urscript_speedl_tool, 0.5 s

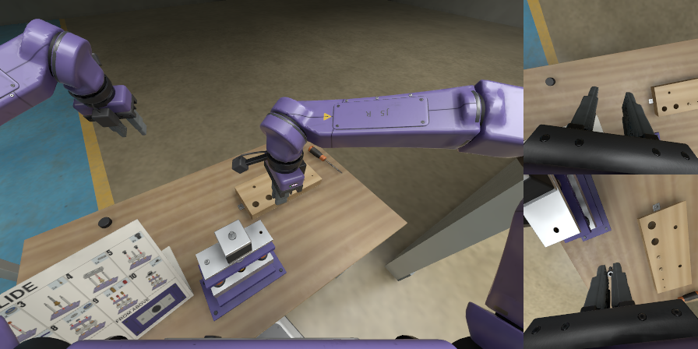R 44 411 275, 0 100 1, -34 -1 94, 10. L -332 318 418, -6 94 34, 99 0 17, 38. Base. Head 0 50. Camera 701, 0 77 64, 100 0 0

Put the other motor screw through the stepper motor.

speedl(in_tool([0.108, -0.078, -0.031, 0.00, 0.00, -0.54]), a=5) # right
rq_move(254) # right
speedl(in_tool([0.000, 0.000, 0.000, 0.00, 0.00, 0.00]), a=5) # left
rq_move(151) # left
set_base([0.000, 0.000, 0.000])
set_head([0.00, 0.00])
